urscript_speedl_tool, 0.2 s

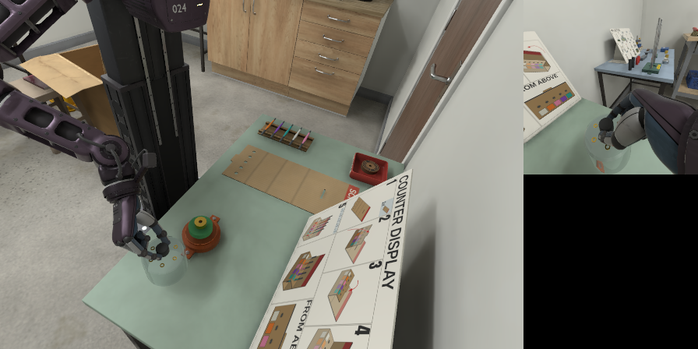R -143 486 275, 68 71 -17, -24 0 -97, 10, tips 12 23 104, 13 54 105, 5 37 53, -8 34 48, -18 34 44. Base. Camera 598, 7 70 71, 99 -10 0

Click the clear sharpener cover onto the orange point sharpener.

speedl(in_tool([0.013, -0.019, -0.008, 0.05, 0.00, -0.04]), a=5)
rq_move(255)
set_thumb([0.000, 0.000, 0.000])
set_index([0.000, 0.000, 0.000])
set_middle([0.000, 0.000, 0.000])
set_ring([0.000, 0.000, 0.000])
set_little([0.000, 0.000, 0.000])
set_base([0.000, 0.000, 0.00])
